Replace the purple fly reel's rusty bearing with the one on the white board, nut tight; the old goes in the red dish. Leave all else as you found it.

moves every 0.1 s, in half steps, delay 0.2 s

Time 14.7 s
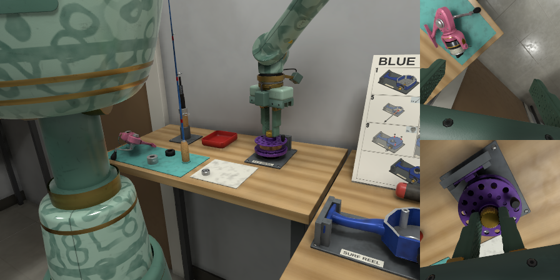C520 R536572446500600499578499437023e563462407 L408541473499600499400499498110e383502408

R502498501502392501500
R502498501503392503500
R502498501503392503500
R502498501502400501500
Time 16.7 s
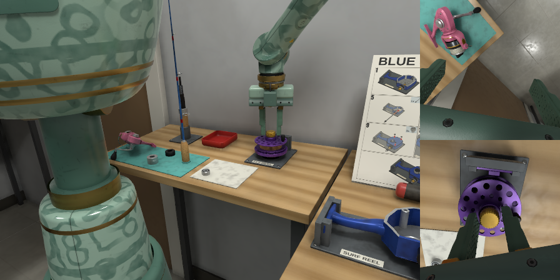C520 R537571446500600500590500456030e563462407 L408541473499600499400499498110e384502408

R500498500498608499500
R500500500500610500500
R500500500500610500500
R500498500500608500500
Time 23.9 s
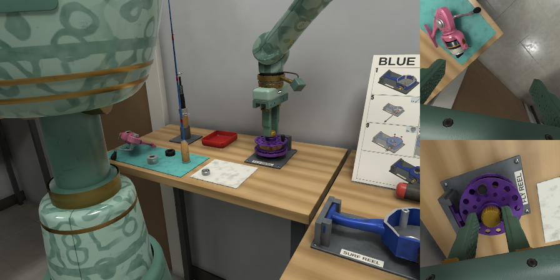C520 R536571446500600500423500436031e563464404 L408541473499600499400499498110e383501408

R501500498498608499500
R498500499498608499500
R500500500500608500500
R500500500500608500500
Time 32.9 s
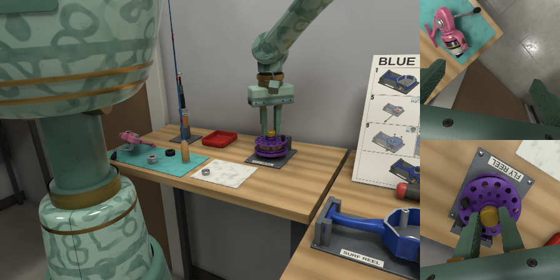C520 R536571446500600500406500466023e563464404 L408541473499600499400499498110e383502408

R503498500500390500500
R503498500500392500500
R504498501500392500500
R503498503500392500500
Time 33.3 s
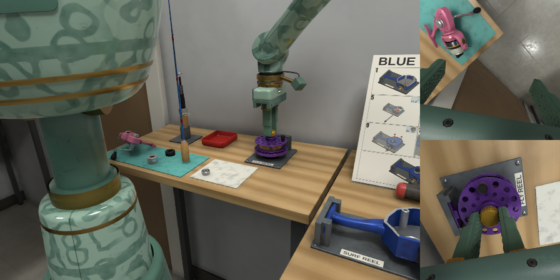C520 R536571446500600500463500407023e563463405 L408541473499600499400499498110e383502408

R503498503503392500500
R503498503503390500500
R503498503503390500500
R503498503502390501500
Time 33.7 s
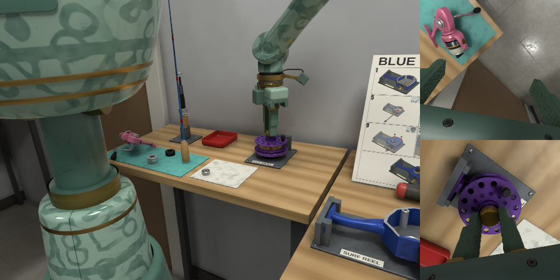C520 R536571446500600500543500410023e563462406 L408541473499600499400499498110e383502408

R502498504502392501500e500490513
R502498504503392500500
R502498504503392500500
R502498504502390501500
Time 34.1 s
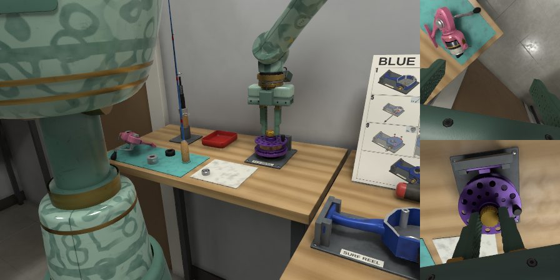C520 R536571446500600499596500472023e563461409 L408541473500600499400500498110e383501408

R502498504502390501500
R502498504502418501500
R500498503502460501500
hold
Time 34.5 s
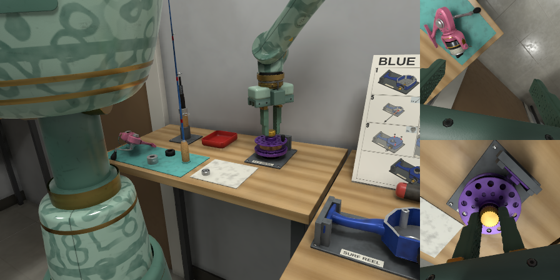C520 R536571446501600499586500550023e563460410 L408541473499600499400499498110e383501408

hold
R499498504502502501510
R499498504502502501507
R500500503
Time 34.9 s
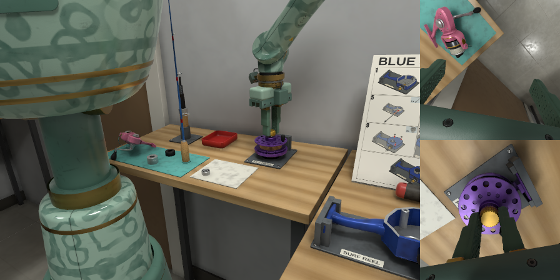C520 R536571446501600500581500559023e563460410 L408541473499600499400499498110e383501408

hold
R500500497500508500500
R498498499500546500500
R500498500500588500500
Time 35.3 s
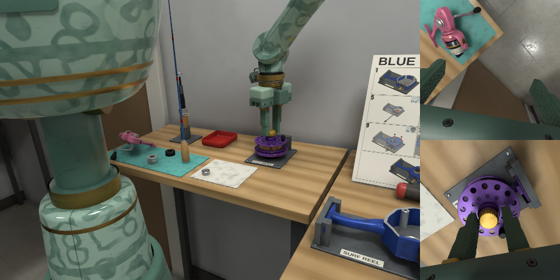C520 R536571446500600500581500558030e563460410 L408541473499600499400499498110e383501408

R500500500497606500500
R501500498497608500500
R498500499500608500500
R498500499501608498500
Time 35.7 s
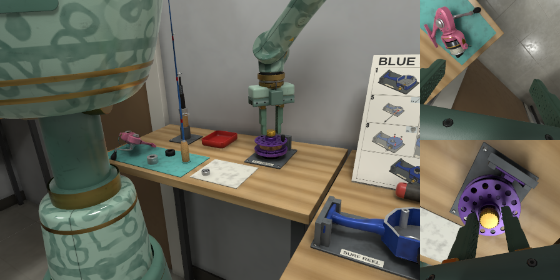C520 R536571446500600500600500496030e563461408 L408541473499600499400499498110e383501408

R500498500498610499500
R500498500498610499500
R498500499500608500500e500500500
R500500500500608500500
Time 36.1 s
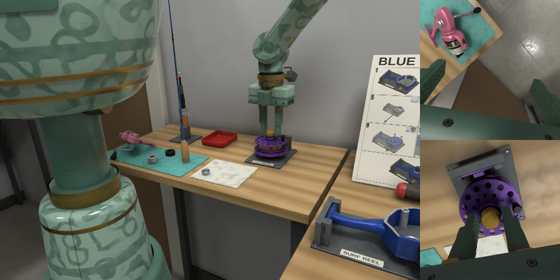C520 R537571446500600500564500423030e563462406 L408541473499600499400499498110e383501408

R500498500500610500500
R498500499498608499500
R500500500498608499500
R500498500500610500500
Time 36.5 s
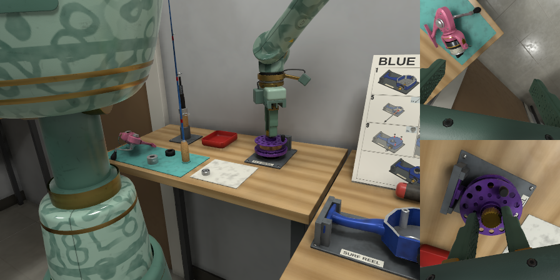C520 R536571446500600500487500401030e563463406 L408541473499600499400499498110e383501408

R501498498500610500500
R500500500500610500500
R498500499500608500500
R500500500500608500500
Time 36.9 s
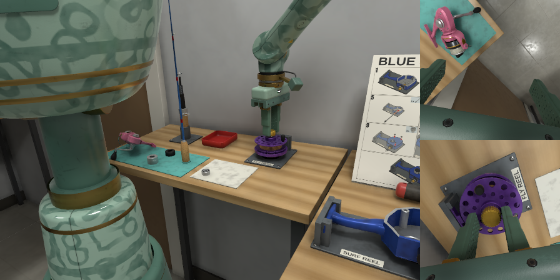C520 R537571446500600500417500444030e563464404 L408541473499600499400499498110e383501408

R500500500499608502500
R498500499499608502500
R500498500498608499500e500502500
R500498500498610499500
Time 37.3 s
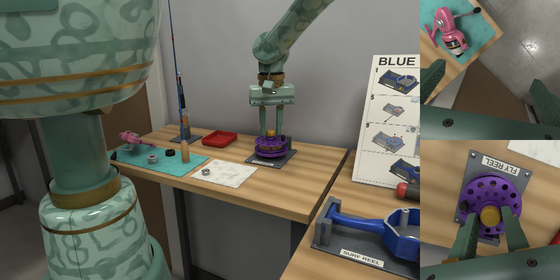C520 R536571446500600500403500524030e563465402 L408541473499600499400499498110e383501408

R500498500500608500500
R498500499500600500500
R498500499500562500500
R498500499500522500500
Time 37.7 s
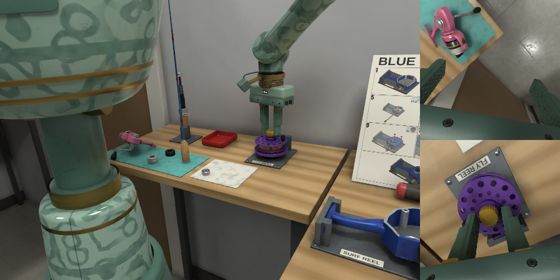C520 R537571446500600500452500588030e563466401 L408541473499600499400499498110e383502408

hold
R500498500500500500470
hold
hold
